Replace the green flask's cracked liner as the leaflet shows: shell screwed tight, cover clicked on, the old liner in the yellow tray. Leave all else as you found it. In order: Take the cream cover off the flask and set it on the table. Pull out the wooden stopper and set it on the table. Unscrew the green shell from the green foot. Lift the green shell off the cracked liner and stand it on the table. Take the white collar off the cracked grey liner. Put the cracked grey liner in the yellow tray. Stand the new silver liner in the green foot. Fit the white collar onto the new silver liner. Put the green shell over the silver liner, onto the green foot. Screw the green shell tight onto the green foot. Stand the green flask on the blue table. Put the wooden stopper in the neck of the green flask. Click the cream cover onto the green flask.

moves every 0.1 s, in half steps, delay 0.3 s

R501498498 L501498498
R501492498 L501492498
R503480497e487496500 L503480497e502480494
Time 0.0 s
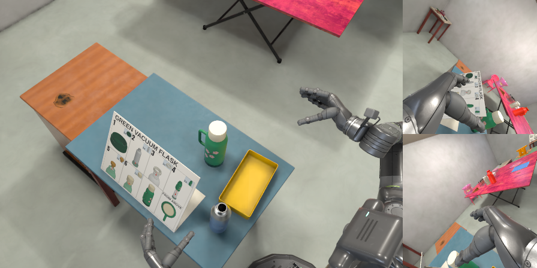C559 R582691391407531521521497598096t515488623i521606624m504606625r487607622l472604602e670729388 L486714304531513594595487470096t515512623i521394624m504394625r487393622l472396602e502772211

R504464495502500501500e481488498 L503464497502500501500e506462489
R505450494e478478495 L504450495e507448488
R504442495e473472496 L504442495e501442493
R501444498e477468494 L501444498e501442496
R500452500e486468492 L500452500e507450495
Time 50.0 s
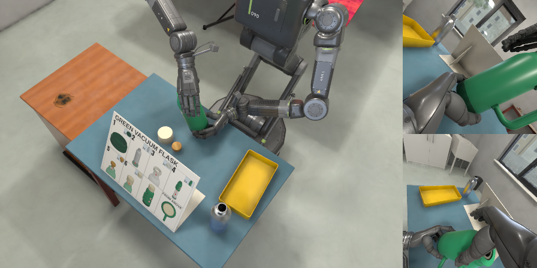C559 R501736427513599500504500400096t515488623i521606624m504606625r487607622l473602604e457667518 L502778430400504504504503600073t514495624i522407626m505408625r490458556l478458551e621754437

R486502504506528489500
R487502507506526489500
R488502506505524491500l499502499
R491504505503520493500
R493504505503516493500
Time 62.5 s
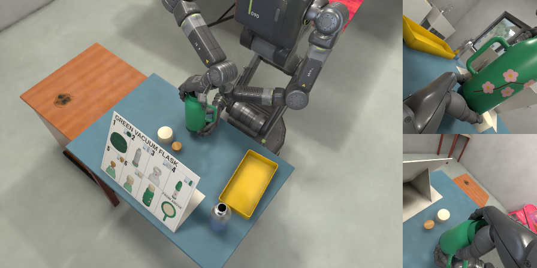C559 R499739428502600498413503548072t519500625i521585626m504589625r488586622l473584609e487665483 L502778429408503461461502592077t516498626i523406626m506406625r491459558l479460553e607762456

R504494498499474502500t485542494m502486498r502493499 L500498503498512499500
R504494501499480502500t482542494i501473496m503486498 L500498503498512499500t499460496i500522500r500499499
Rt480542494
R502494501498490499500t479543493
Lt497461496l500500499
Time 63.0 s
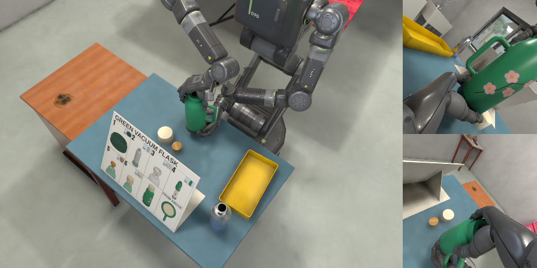C559 R500739428502600499405502531071t527502625i519586625m502588625r487584622l473584609e486664484 L502778429406503465465501594076t516497626i523406626m506406625r490458557l478458552e610761454

Rt478543493
hold
R502494501500490500500
R503494500500486500500
R503494500500480500500e497486507
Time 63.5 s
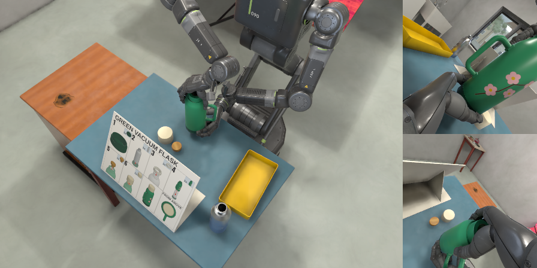C559 R500739428502600498404503529071t524501625i519586626m503588625r487584622l473584609e486664484 L502778429406503466466501594076t516497626i523406626m506406625r490457556l478458551e610761454

R503494500498476499500
R503494500497474500500t482544493i502474496m503486498r503492500
R503494503500478500500
R503494503500486500500t492544494i501477497r502492500
Rt501543495i499479497r501492500 L500498500
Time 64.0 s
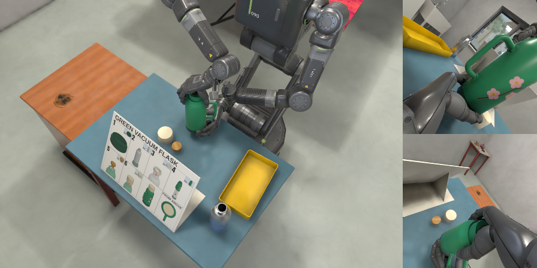C559 R500739427502600499402502519072t514500625i520585625m504589625r487587622l473584609e485662485 L502778430406503467467501594076t515498626i523406626m506406625r490457556l478458551e610761453

Rt505543495i498480497m499485498r500492500
R502492501500498497500t507543496
Rt509543496r499492500
R502494501500498497500t510543496m499485498
R503494503501494498500t510543496r499492500
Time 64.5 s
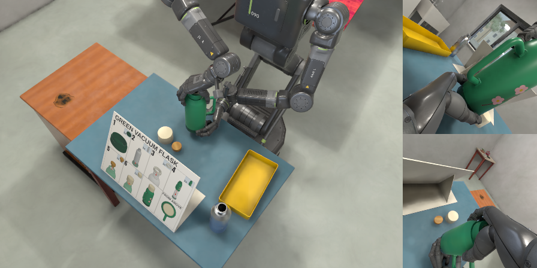C559 R500739427501600499401501511071t503500624i522583625m507590625r490591622l473584609e485661486 L502778430405503469469502595076t513498626i524407626m507406625r490457556l478458551e611761452

R504494501501484498500t510544496i498479497m499485498r499492500 L500498500500502500500t501461497
R507492501502470501500t510544496m499485498 L500498500500506500500e505496484
R510494500500454503500 L500496500500510500500
R512494502500434503500t504543495i499476497r500492500e479480526 L500496500500514500500
R513494503502418504500e469474539 L500496500500518500500
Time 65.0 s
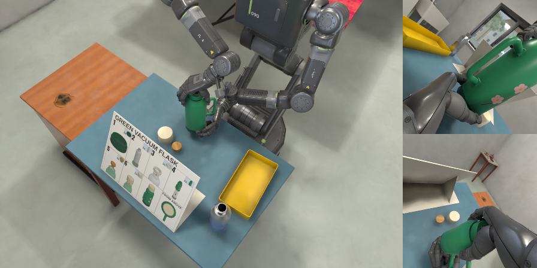C559 R501739427502600499400502503072t512500625i521585625m505590625r488589622l473584609e484661486 L502778429404503471471501596076t514498626i524407626m507406625r490457556l478458551e612761452

R515494507501404506500e451490551 L503496500500522497500
R517496508501396506500e438510561 L503498500500524497500
R514494511501392506500e434510573 L501498498501524498500
R512494514501390506500t498543495r501493499e440504578 L500498497503524500500t502461497
R509490518501392506500e451496576 L501496498501522498500
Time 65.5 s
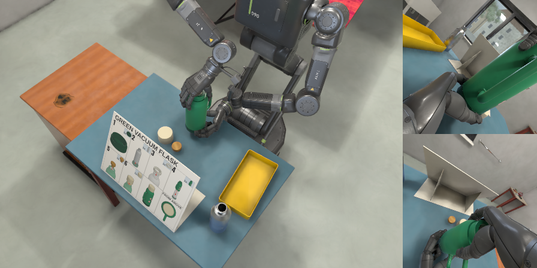C559 R504739428497600500420497440072t518501625i521585626m504589625r487587622l473584609e477657494 L502778430401504485485500599077t514498626i524407626m506406625r490457556l478458551e616758446

R507492516502394504500e462492570 L503498497501522498500
R504492514502412504500e480484551 L501498498503520500500
R501494511500430503500t497543495e492482532 L503500497503516500500t505461497i497521500
R501492508502438501500 L503498497503512500500
R499492507502442501500 L503498497501512498500
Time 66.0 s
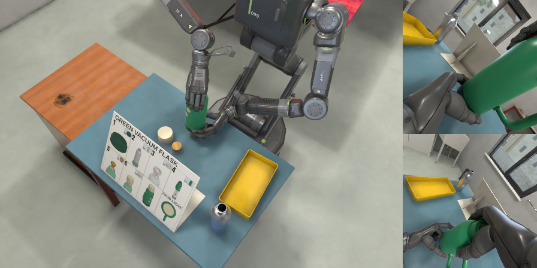C559 R506739431494600497501497400072t518501625i521585626m504589625r488587622l473584609e464658511 L502778430400505504504499600076t512498626i525407626m507406625r490457556l478458551e621754438

R498490506500446503500e481530518 L500498497503512500500t507460497
R498492509500448503500e464574522 L500500497504512498500
R498494509499448502500t497543495i500475497e464594520 L501500498504512498500
R497492507499444502500e474594513 L501500498504512498500
R495494509500432503500e483608502 L501500498504514498500t508460497
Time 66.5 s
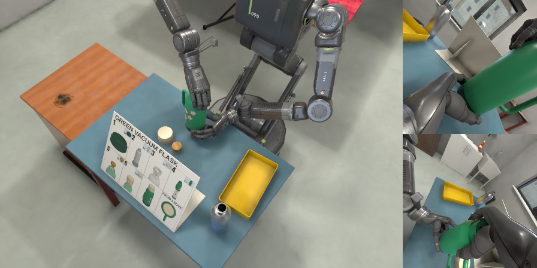C559 R505738432494600495550499413072t517501625i521585626m504589626r488587622l473584609e461657517 L502778429401505515515498599076t513499626i524408626m507406625r490457556l478458551e623751433

R492492509500420503500e497600485 L501500498503516500500
R489490507500406503500e513570462 L501498496503520500500
R486492504500398503500e529534436 L501498496506522499500
R486492502500396503500e537518425 L502498494506522499500
R487492500500402503500e544506423 L502496494504520501500t508460497m498521498
